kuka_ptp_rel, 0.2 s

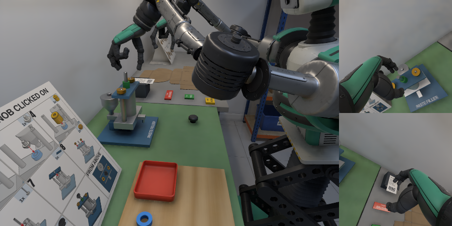R joints 105 50 -62 97 -112 95 -137, 585 -227 273, 0 -1 -100, 100 -6 0, 60, tips 15 9 124, 24 84 126, 6 84 125, -10 40 67, -21 39 60. L joints 113 23 -76 79 64 -91 58, 634 60 250, -1 0 -100, -99 -11 1, 52, tips 15 -13 124, 23 -80 125, 6 -80 125, -10 -40 66, -22 -40 59. Torso joints 180. Base. Camera 358 685 422, 19 -87 -46, -98 -22 2

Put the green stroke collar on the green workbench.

R: PTP_REL {A1 0.06, A2 0.07, A3 0.07, A4 0.08, A5 0.05, A6 0.07, A7 0.01}
R: GRIP(60.4)
L: PTP_REL {A1 -1.72, A2 1.21, A3 -1.97, A4 1.22, A5 -0.86, A6 2.71, A7 1.01}
L: GRIP(52.2)
